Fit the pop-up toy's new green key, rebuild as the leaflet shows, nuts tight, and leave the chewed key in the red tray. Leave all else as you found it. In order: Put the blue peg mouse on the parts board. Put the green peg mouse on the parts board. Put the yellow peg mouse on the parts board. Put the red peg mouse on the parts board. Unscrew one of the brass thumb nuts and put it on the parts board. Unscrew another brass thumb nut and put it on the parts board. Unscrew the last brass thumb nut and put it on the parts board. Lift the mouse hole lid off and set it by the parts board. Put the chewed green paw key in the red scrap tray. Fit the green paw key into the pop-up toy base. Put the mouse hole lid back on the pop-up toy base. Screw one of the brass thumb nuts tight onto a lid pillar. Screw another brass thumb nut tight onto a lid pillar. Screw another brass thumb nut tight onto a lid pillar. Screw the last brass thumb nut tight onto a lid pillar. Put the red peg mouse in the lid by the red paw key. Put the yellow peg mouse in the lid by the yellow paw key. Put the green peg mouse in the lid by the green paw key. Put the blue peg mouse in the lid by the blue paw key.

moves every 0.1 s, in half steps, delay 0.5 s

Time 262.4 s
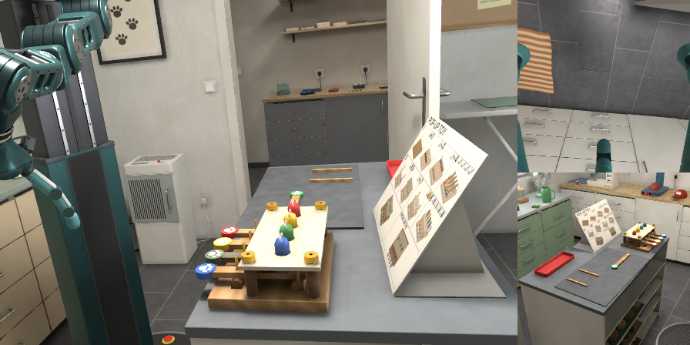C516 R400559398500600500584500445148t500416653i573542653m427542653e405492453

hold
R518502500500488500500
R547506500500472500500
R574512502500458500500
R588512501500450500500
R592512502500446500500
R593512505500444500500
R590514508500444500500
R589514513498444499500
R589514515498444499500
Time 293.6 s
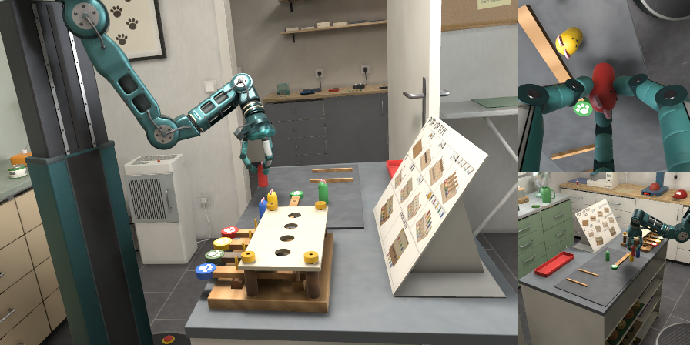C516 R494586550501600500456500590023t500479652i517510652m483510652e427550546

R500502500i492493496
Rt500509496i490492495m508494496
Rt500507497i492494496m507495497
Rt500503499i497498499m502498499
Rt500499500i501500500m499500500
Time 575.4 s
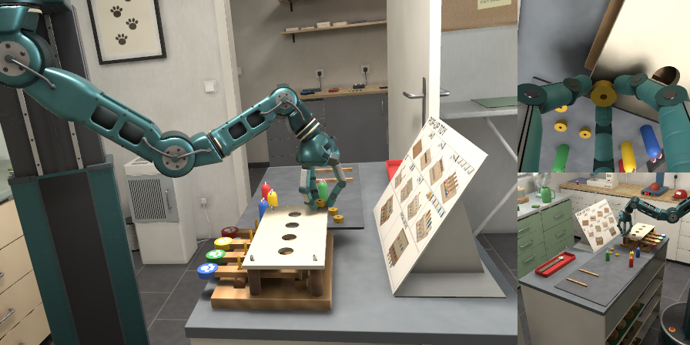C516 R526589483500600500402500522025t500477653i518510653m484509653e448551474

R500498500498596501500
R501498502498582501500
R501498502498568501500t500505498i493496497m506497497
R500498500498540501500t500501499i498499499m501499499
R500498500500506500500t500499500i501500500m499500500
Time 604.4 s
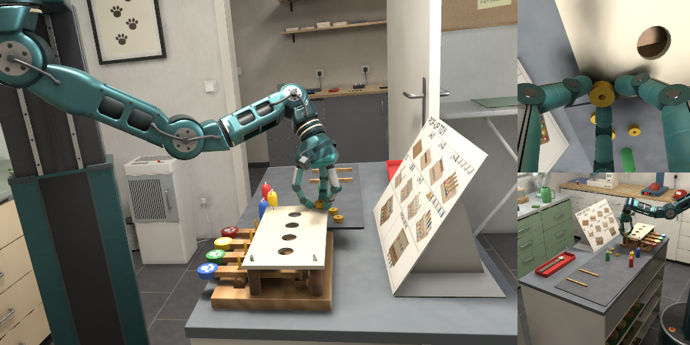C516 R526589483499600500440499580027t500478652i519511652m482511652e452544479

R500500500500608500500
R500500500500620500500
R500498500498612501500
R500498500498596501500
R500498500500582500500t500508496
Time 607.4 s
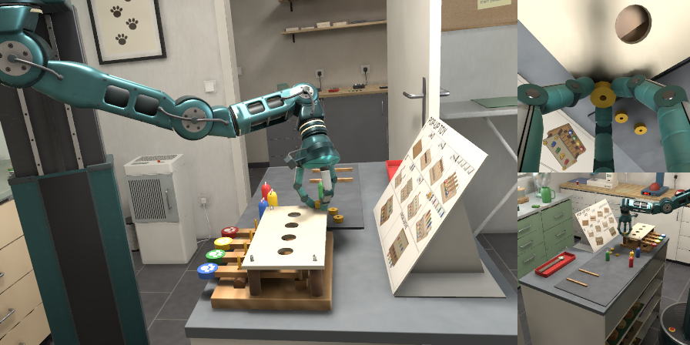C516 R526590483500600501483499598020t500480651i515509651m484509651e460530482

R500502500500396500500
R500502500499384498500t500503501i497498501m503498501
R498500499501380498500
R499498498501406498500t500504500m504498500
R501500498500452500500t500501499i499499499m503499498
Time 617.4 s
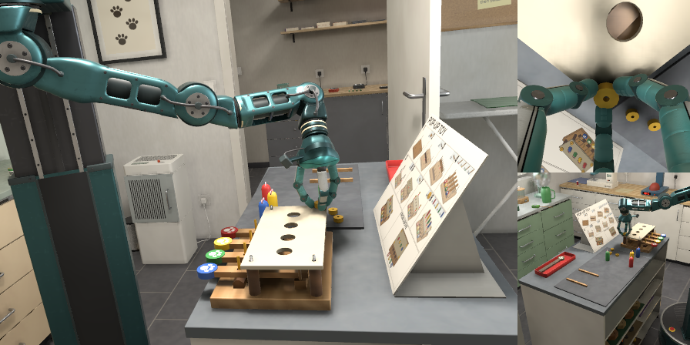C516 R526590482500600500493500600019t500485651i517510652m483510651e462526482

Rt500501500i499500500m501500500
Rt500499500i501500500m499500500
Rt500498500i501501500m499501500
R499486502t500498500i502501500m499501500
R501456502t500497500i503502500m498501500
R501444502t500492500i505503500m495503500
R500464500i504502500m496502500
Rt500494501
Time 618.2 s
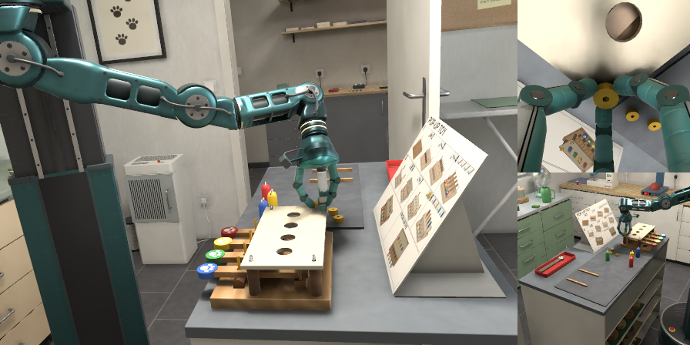C516 R526590482500600500493500600022t500483652i518510652m482510652e462526482

Ri501501501
R500500500
hold
Rm500500501
B498500501
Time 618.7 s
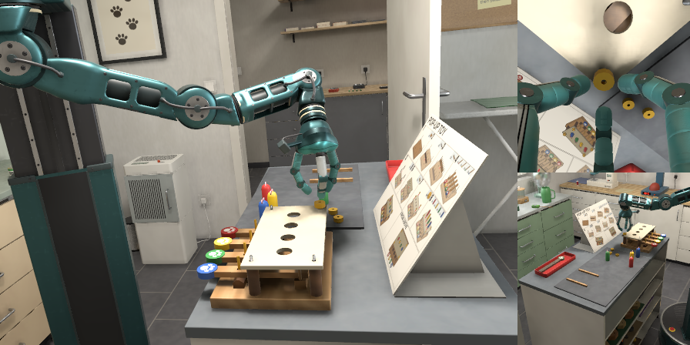C516 R526581483500600500493500600035t500475652i522513652m478513652e461527482

B489500504
B476500509
B463500514
B453499519
B444499523
B437499524
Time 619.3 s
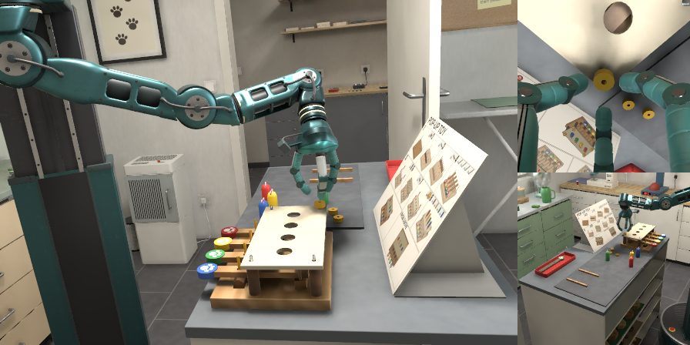C516 R526581483500600500493500600037t500473653i523513653m477513653e461527482

B434499524
B435498526
B438498525
B444499521
B452499516
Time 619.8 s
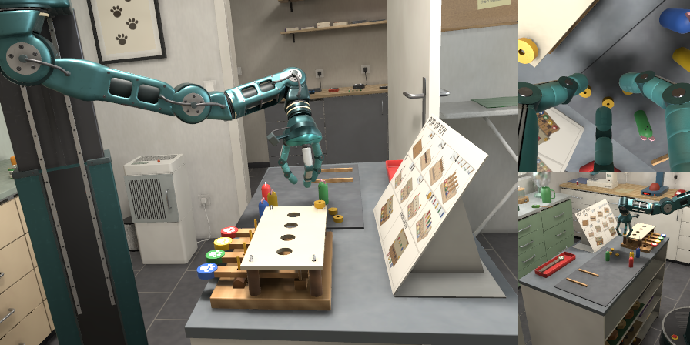C516 R519581510500600501487499599037t500473653i523513653m477513653e455527506

B463499514
B476500509
B490500503
B500500505
B505500514
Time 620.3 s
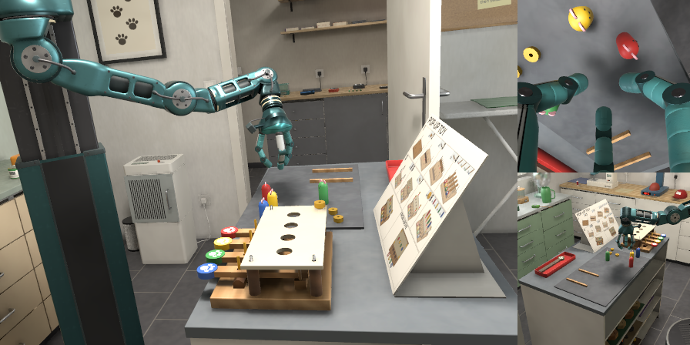C516 R506581550500600500479500598037t500473653i523513653m477513653e441527543

B509500525
B512500536
R498500504 B515500545
B518501555
R500500500 B521501563
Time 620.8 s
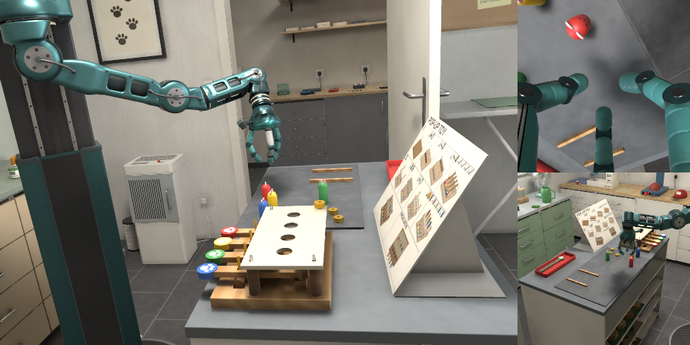C516 R498581568500600500475500597037t500473653i523513653m477513653e435527555

B523501569
B525502573
R500500502 B527502579
B527502582
B528502583
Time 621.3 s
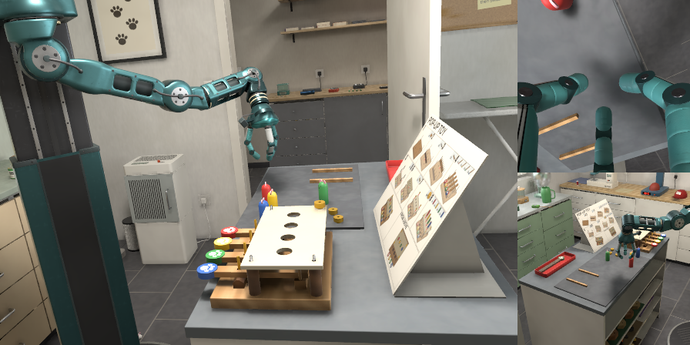C516 R497581581500600500463500593037t500473653i523513653m477513653e436527560

B528502584
B528502582
B526502579
B525502575
B523502569
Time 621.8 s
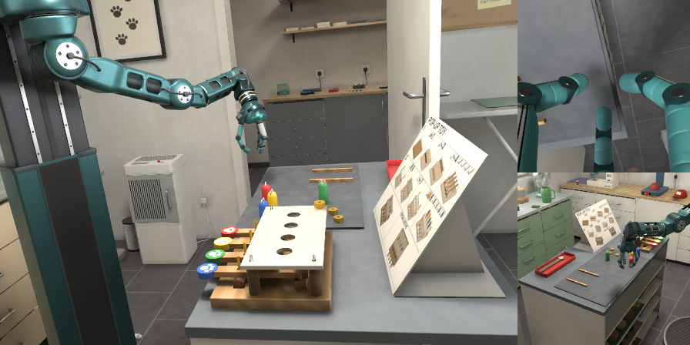C516 R488581607500600500439500579037t500473653i523513653m477513653e434527570

B521502562
B519501553
B516501544
R501498498 B512501535
B508501526
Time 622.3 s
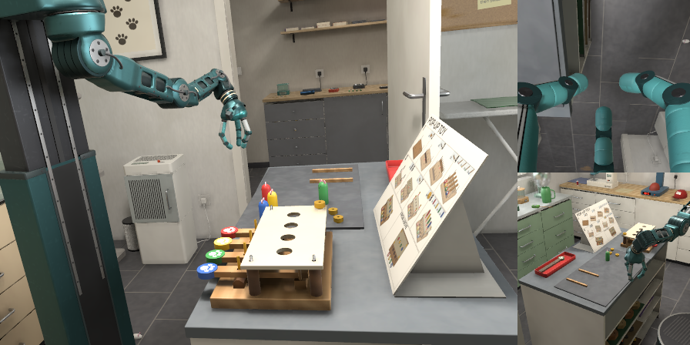C516 R470581631500600500419500558037t500473653i523513653m477513653e430527581

R500500500 B505501514
R501500499
hold
hold
hold
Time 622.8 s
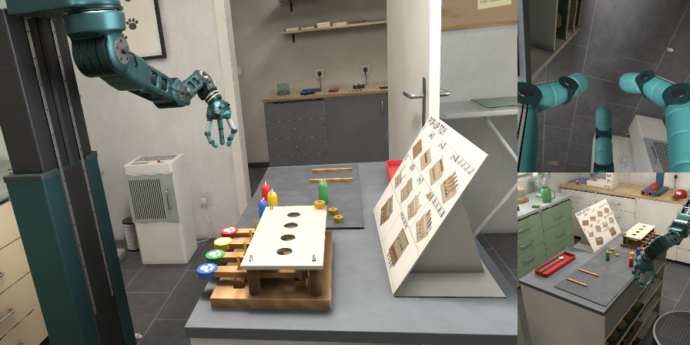C516 R456581643500600500409500542037t500473653i523513653m477513653e425527586

hold
R511500483509502497500 B500500500
R523500466514504494500
R529502455518504493500
R529500455518504493500
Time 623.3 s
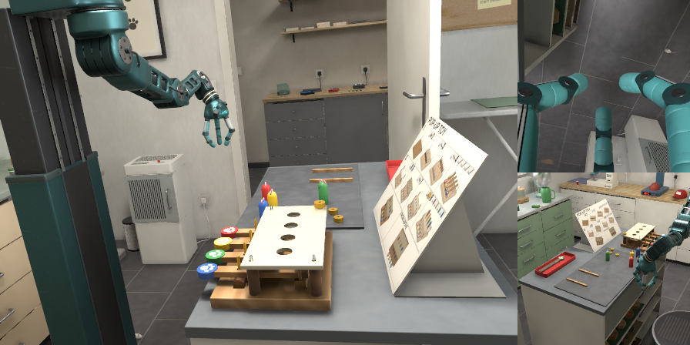C516 R455581644500600500408500540037t500473653i523513653m477513653e425527587

R536500445517506492500
R549500427513508493500
R564502409510510493500
R570502400507510493500
R570500400504510493500
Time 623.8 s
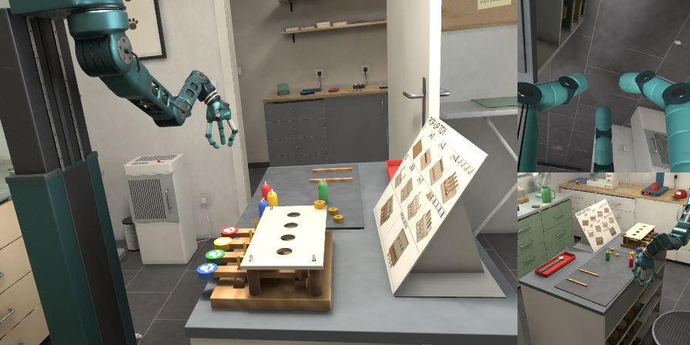C516 R459581638504599511409499542037t500473653i523513653m477513653e426540579

R569500402500510494500
R569500404496510496500
R570500403493512499500
R570500403490512501500
R570500403490510504500
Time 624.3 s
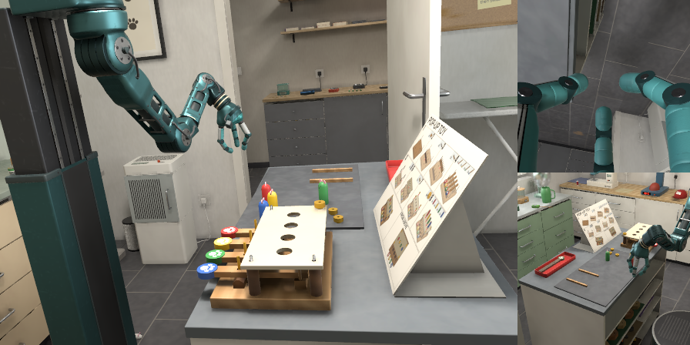C516 R474581617511597521413500549037t500473653i523513653m477513653e430558563

R570500403490510504500
R570500403489510506500
R570500403489510508500
R571500404489512508500
R571500404491512508500
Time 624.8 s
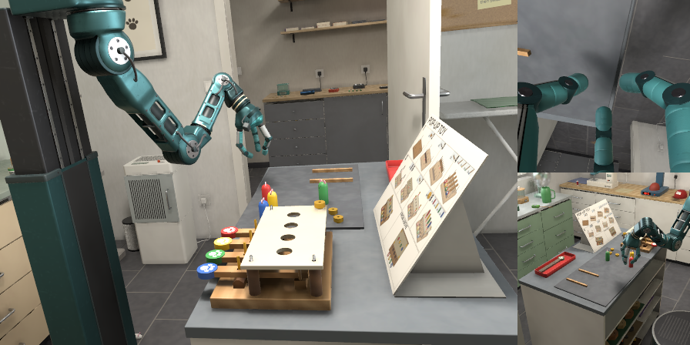C516 R492581591514598515418503557037t500473653i523513653m477513653e437564550

R570500403493510510500
R571500402494510508500
R571498402494510506500
R570502403496510504500
R567510403499510504500
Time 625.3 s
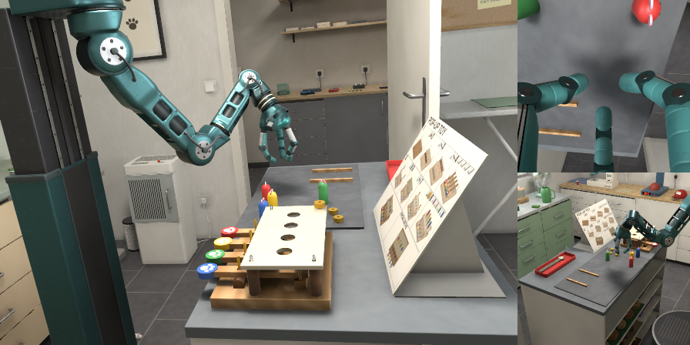C516 R511581565508600505423503564037t500473653i523513653m477513653e449563541

R563526410499510501500
R551558427500508500500
R536588451500504500500
R520602472499502499500
R509588489499502499500
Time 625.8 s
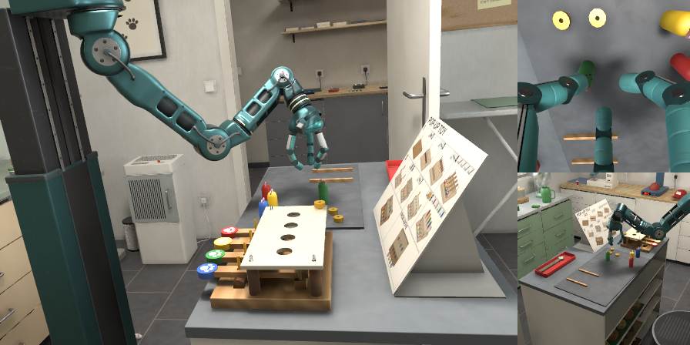C516 R529582539501600500429500571037t500473653i523513653m477513653e462558531

R501550499
hold
hold
hold
hold
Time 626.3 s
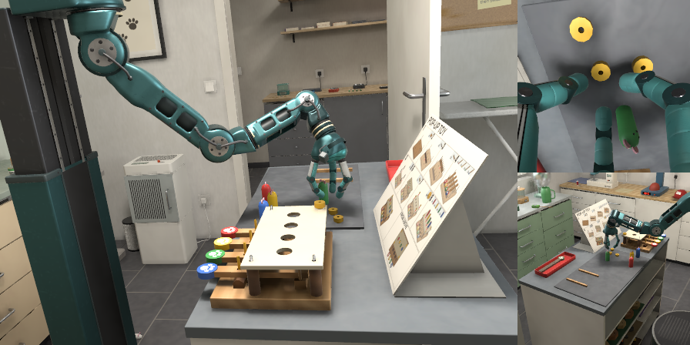C516 R539601524499600500433499574037t500473653i523513653m477513653e466557523

hold
hold
R499500501
hold
hold
hold
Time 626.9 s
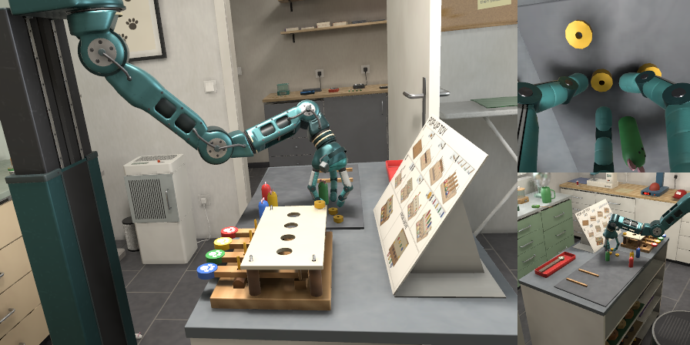C516 R539604524500600500433500574037t500473653i523513653m477513653e465558522

R503508500
R504516499
R503522497
R500522497
R499522499
R500518500t500503500i497498500m503498500
R500512500t500505500i495497500m505497500
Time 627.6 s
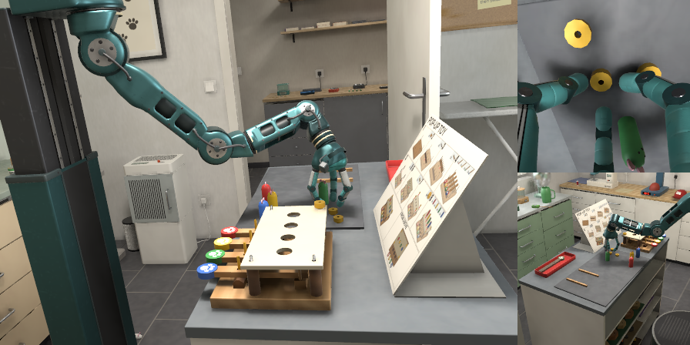C516 R539605524500600500433500574037t500473653i523513653m477513653e464558522

R500504500t500505500
Rt500505500i495497500m505497500
Rt500505500i495497500m505497500
Rt500503499i496498498m504498498
Rt500506497i492496496m507496496
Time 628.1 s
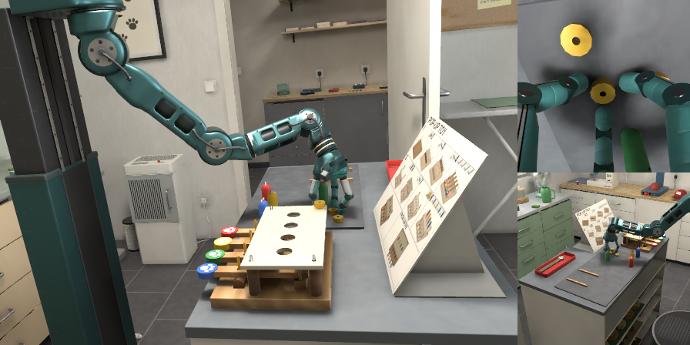C516 R540611524499600500433500574036t500474653i523513653m478513653e464558522

Rt500509495i488493493m511494493
Rt500509496m511493494
R500492500i488493494
R500456497
R499416493
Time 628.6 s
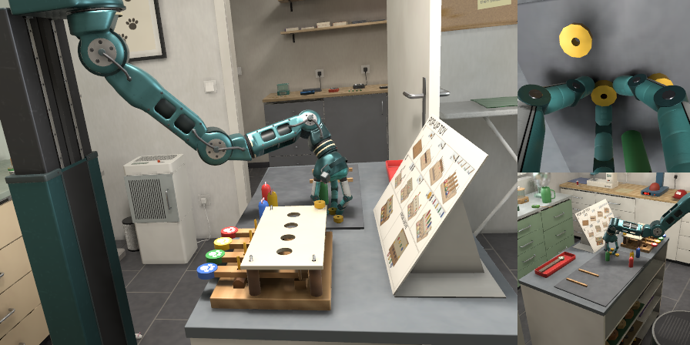C516 R540611524500600500433500574022t500480653i517510653m484509653e464558522

R497392480500504500500
R490392462500508500500
R484414432500514500500
R478444406500518500500
R473472387500520503500
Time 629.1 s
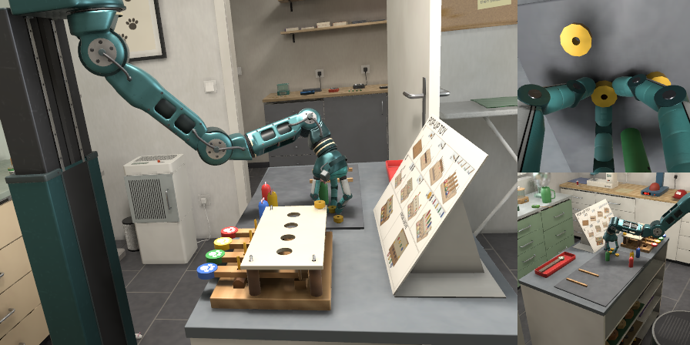C516 R540608524499600500433500574020t500481652i516509652m485509651e464558522

R470490381500522503500
R470500381500524500500
R471502382500522500500
R473500381499522501500
R471498380499522501500
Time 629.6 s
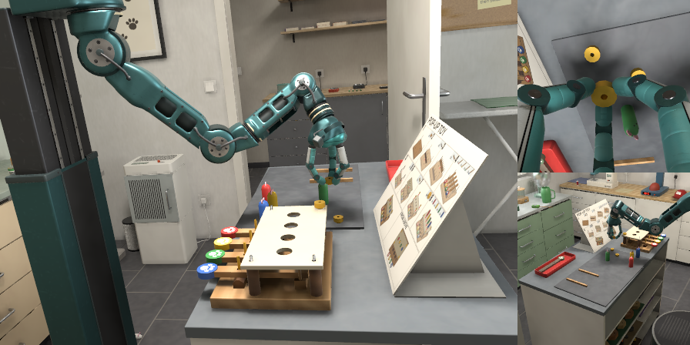C516 R537585511501600500440500580020t500481652i516509652m485509651e467557517

R471498380497524500500
R471500382499524499500
R471500382500522500500i488492494m510495496
R470500381500522500500
R471500380499522501500
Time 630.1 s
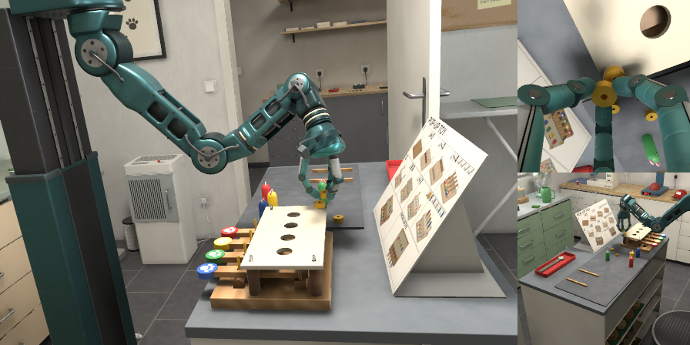C516 R529583479500600501457499590020t500481652i516509652m485509651e465559502

R471498382497522500500
R473498387497522500500
R474498399499520499500
R485498439500512500500
R496500479
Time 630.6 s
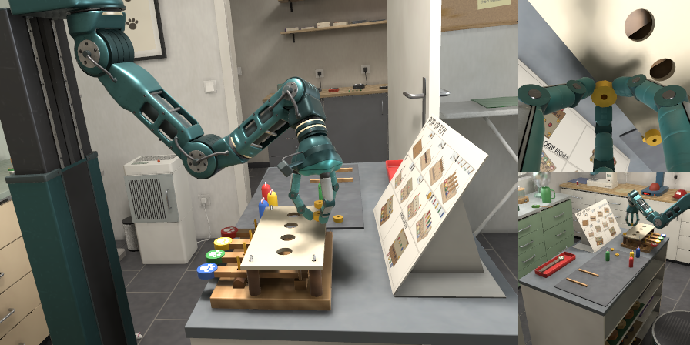C516 R521584448500600501477499597020t500481652i516509652m485509652e463557487

hold
R500500503497500500500
hold
hold
R503506500
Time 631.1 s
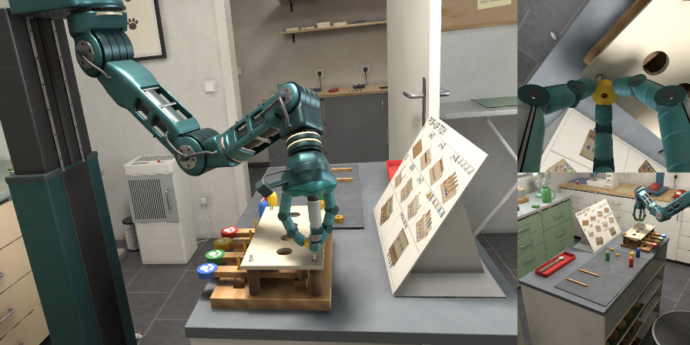C516 R514583421500600501494499600019t500482652i517510652m485508652e463550473

R504512499
R504516499
R503516500i488492493m510495495
R500516500
R500516500i488492493m510496495
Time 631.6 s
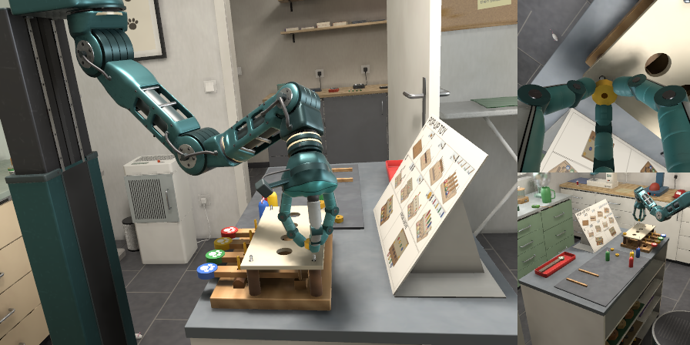C516 R515583421500600500495500600019t500482652i517510652m485508652e463550473

Ri488492493m510496495
R500504500i488492493m510496495
Ri488492494m510496496
Ri488492494m510496496
R500502500501508499500i488492494m510496496
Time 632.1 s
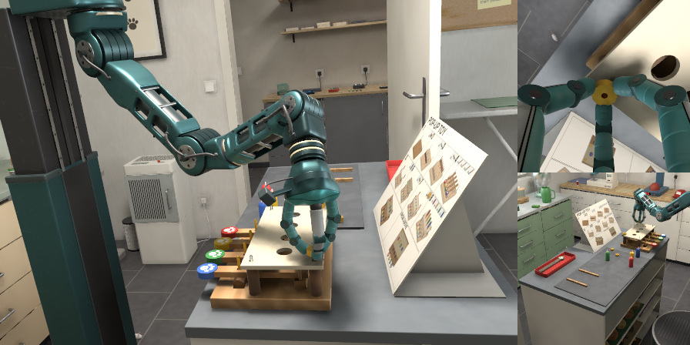C516 R515587421500600500495500600019t500482652i517510652m485508652e463551474

R499504501501542499500i488491494m510496495
R497504503500580500500i488491494m510496495
R497504503501602501500i488491493m510496495
R499504501501606501500i488491493m510496495
R500504503501598501500i489492494m510496496
R500504503501588501500i489492494m510496495
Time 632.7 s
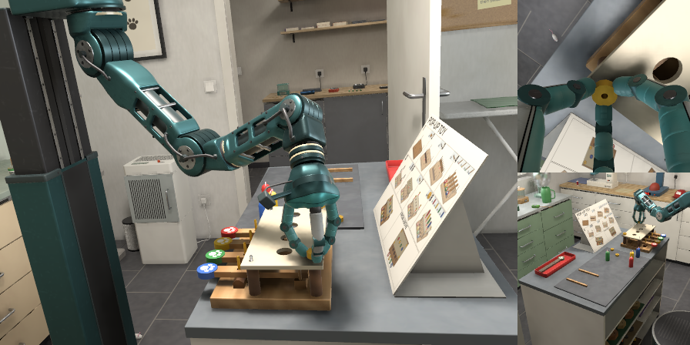C516 R515588421500600500497500600019t500482652i517510652m485508652e462551474

R499504504501568501500t500505498i494495497m506498498
R499504504501538501500t500501500i499499500m501500500
R500504503501496501500t500499500i501500500m499500500
R500504503501456501500t500498500i501501500m499501500
R499504504500428500500t500498500i502501500m498501500
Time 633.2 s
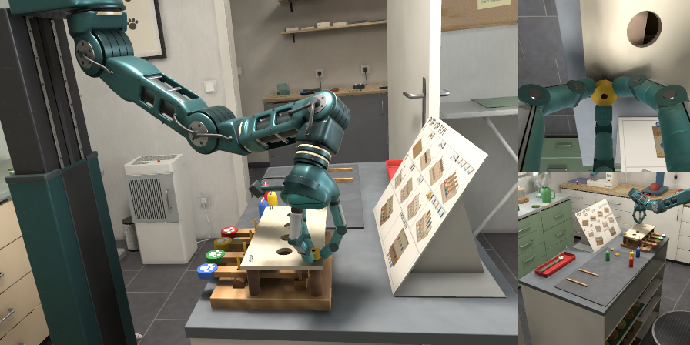C516 R515588421501600500571499571019t500482652i516509652m485508652e472536469

R500502503500410500500t500498500i502501500
R499500501500394500500t500497500i502501500m498501500
R500498500500382500500
R497500500499378499500t500499499
R499500499499378499500t500504500i497498500m504498500
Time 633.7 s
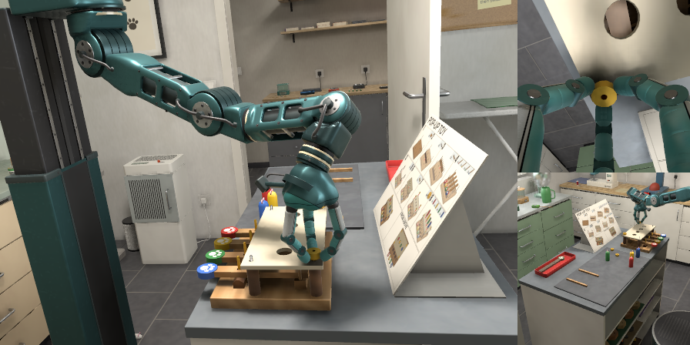C516 R515589421500600500582500557023t500480652i517510652m483510652e474531467

R497500500499378499500
R499498499499402499500
R499500499499448499500t500499500i499500500m501500500
R499502499500506500500t500503498i496498498m505497497
R500502500501566501500t500507497i491495496m510494495
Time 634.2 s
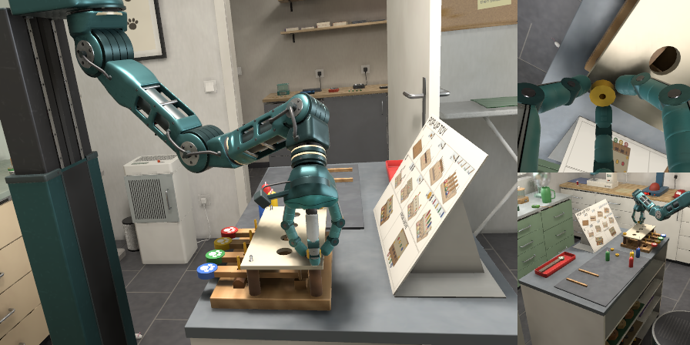C516 R515589421500600501500499600028t500476652i520511652m481511652e463551473

R500502500501606501500t500509496i489493494m513493493
R500500500500622500500t500507497i491495496m510494495
R500500500500622500500t500508497i490494495m511494494
R500500500499622501500i491495495
R500500500499614501500
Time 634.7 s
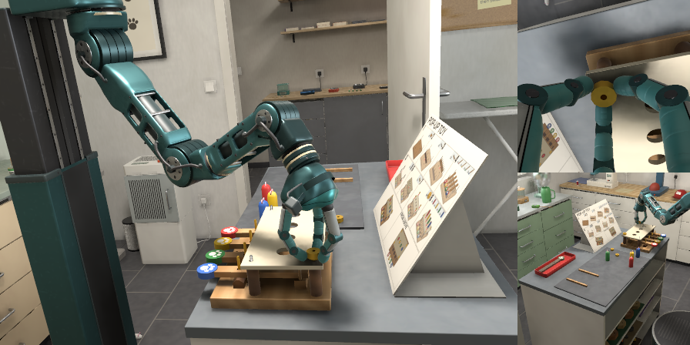C516 R515589421500600500442500581023t500479652i517510652m484509653e456556473

R499498501499600501500
R499500501500588500500
R499500501501568501500t500504498i495497498m506496497
R499498501501536501500t500501500i499500500m501500500
R499498501501496499500t500499500i501500500m499500500
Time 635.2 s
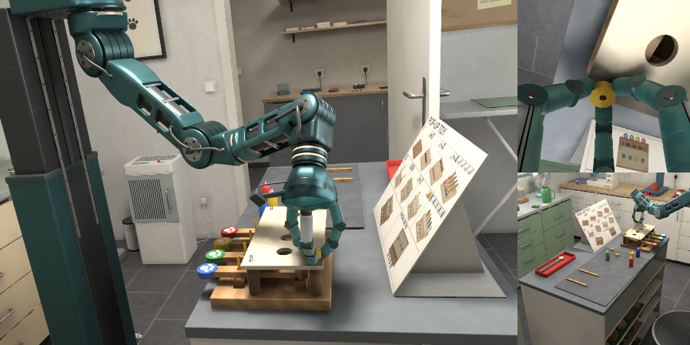C516 R515589421501600501540499592020t500480651i515509651m485509652e467545472

R499500501501456499500t500498500i501501500m499501500
R499500501500430500500t500498499i502501499m499501499
R499500501500414500500t500497500m499501500
R500502500500398500500t500499500m499501500
R500502500500384500500i502501500m497502500
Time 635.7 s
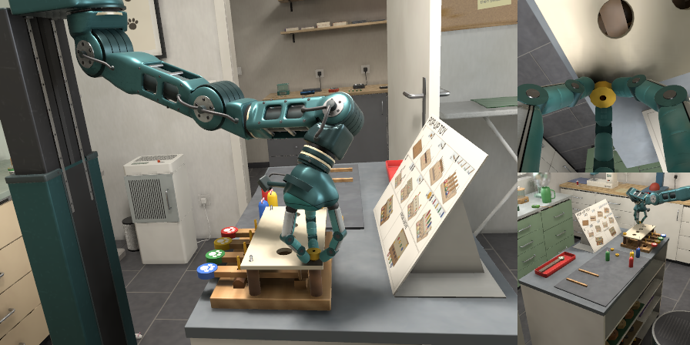C516 R515589421500600500589500545021t500480652i516509651m484509652e476525465

R500500500499378499500t500499500i502501501
R497500500499376499500t500502501i499500502m504498501
R497500500499378499500t500503501m503498501
R499500499499398499500i497498501m504498500
R500500500500442500500t500505500i496498500m503498499
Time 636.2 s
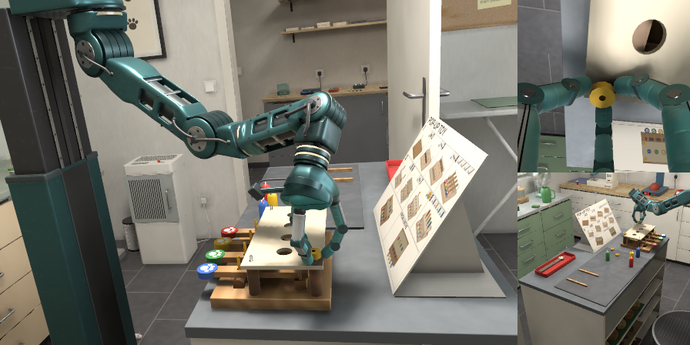C516 R515589421500600501545499589026t500477652i518510651m482510652e468543471

R500500500500500500500t500503499i496497498m506497498
R500502500503562500500t500506497i491495495m510494495
R500502500501602499500t500507496i490494494m512493494
R500500500500620500500i492496496m510494495
R500500500499622501500i492495496m510494495
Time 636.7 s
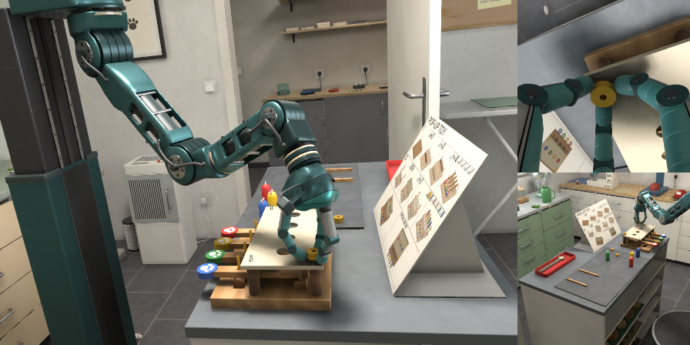C516 R515589421500600500444500583024t500479653i518510653m483510653e456556473

R500500500500622503500t500509496i491495495m511493494
R500498500499616501500i490494495m512493494
R499498501500602500500
R500498500500588500500i491494495
R499498501501570501500t500505498i494497498m507495497
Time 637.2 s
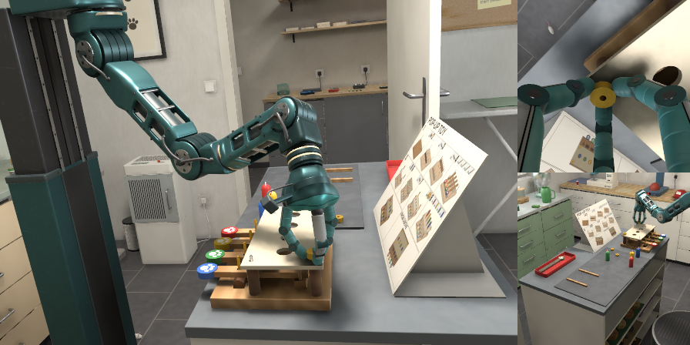C516 R515589421501600501495499600020t500481652i516509652m485509652e462552474

R499498501501538501500t500501500i499499500m501499500
R499500501500502500500t500499500i501500500m499500500
R499500501500460500500t500498500i501501500m499501500
R499500501500432500500t500498499i502501499m498501499
R499500501500416500500t500498499m498501499
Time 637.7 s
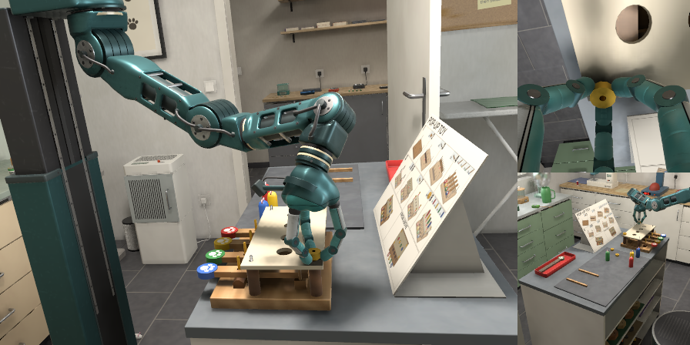C516 R515589421501600500580500560019t500481652i516509651m485509652e473533468

R500500500500400500500t500498500i502501500m498501500
R500502500500386500500t500498500m498501500
R497502500499380499500m498501500
R497500500499378499500t500502501i498499501m503498500
R497498500500376500500t500503501i497498501
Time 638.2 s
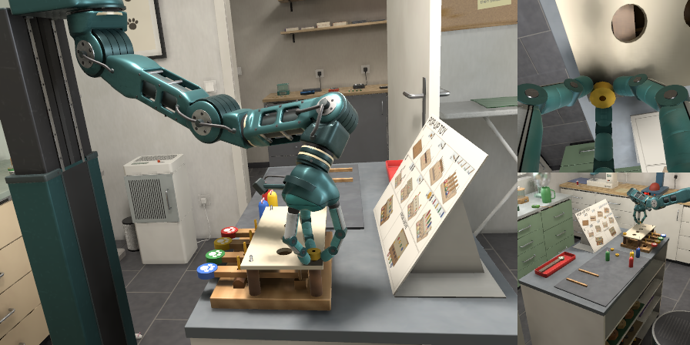C516 R515589421500600500574500567024t500478652i517510652m483510653e473535468

R499500499500392500500t500504500
R501502499499438499500t500505500i497498500m503499500
R501500499500494497500t500502499i496498498m503498499
R499500501501556499500t500505498i491495495m507496496
R499502501501600501500t500505497i490494494m509495495
